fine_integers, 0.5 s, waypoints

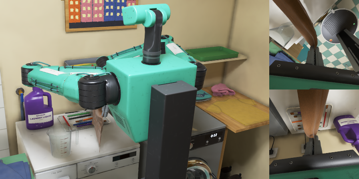R 605 27 276, 49 10 -87, -10 99 5, 2. L 319 83 260, 1 17 -98, -82 -57 -11, 2. Base. Camera -1005 691 991, 80 -47 -38, -49 -87 5
60537,2687,27617,-1108,26207,1050,215,31893,8304,26011,-26439,13707,1041,205,0,0,0

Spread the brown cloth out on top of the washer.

60356,8516,25617,-2194,25586,794,503,31179,10306,24211,-26357,12933,1239,109,-2,32,3
